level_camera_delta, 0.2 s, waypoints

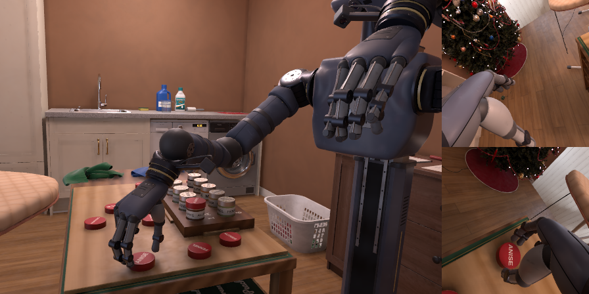R -139 299 571, 0 100 0, -60 0 -80, 52, tips 15 13 125, 24 80 126, 7 80 126, -10 40 66, -22 40 59. L 182 33 421, 0 100 0, 76 0 65, 96, tips 15 12 123, 21 -106 124, 4 -106 125, -13 -107 122, -28 -104 102. Base. Camera 334, 1 16 99, 100 -4 0

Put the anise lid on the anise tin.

R500509500500500500492t500504500i500495500m500494500r500500500l500500500 L500500500 B500500500
